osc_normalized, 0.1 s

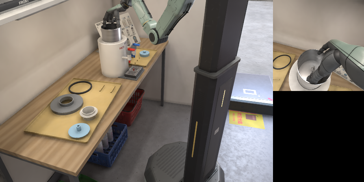R 701 13 1150, -2 34 -94, 97 24 6, 70, tips 26 -10 148, 26 106 151, 8 52 90, -13 48 80. Base. Camera -609 1018 1683, 61 -57 -55, -70 -71 -4

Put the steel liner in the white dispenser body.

[0.003, -0.003, 0.021, 0.000, 0.000, 0.000, -0.69, 0.000, 0.000, 0.000, 0.000, 0.000, 0.000, 0.000, 0.000, 0.000, 0.000, 0.000, 0.000, 0.000, 0.000, 0.000]
